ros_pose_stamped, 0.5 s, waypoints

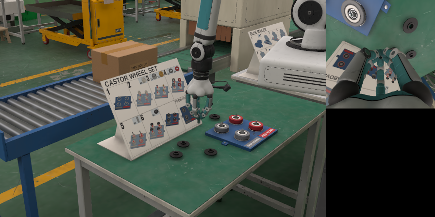R 431 -65 109, 0 1 -100, 62 79 1, 7, tips 0 -12 146, 11 -4 147, 7 9 147, -7 9 146, -11 -3 146. Base. Camera -46 1240 722, 40 -83 -39, -90 -44 1
pose: {position: {x: 0.4306, y: -0.0649, z: 0.1093}, orientation: {x: -0.326, y: -0.945, z: -0.004, w: 0.002}}
gripper: {position: 0.0066}
thumb: {thumb_x: 0.0000, thumb_y: -0.0115, thumb_z: 0.1465}
index: {index_x: 0.0108, index_y: -0.0036, index_z: 0.1465}
middle: {middle_x: 0.0070, middle_y: 0.0087, middle_z: 0.1469}
ring: {ring_x: -0.0068, ring_y: 0.0090, ring_z: 0.1463}
little: {little_x: -0.0109, little_y: -0.0035, little_z: 0.1464}
base: {forward: 0.0000, left: 0.0000, turn_left: 0.000}

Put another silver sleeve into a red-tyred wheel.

pose: {position: {x: 0.3792, y: -0.1751, z: 0.1088}, orientation: {x: -0.326, y: -0.945, z: -0.001, w: 0.002}}
gripper: {position: 0.0000}
thumb: {thumb_x: 0.0000, thumb_y: -0.0028, thumb_z: 0.1417}
index: {index_x: -0.0012, index_y: 0.0002, index_z: 0.1393}
middle: {middle_x: -0.0021, middle_y: -0.0013, middle_z: 0.1399}
ring: {ring_x: 0.0010, ring_y: -0.0002, ring_z: 0.1393}
little: {little_x: 0.0014, little_y: -0.0007, little_z: 0.1391}
base: {forward: -0.0001, left: 0.0002, turn_left: 0.000}
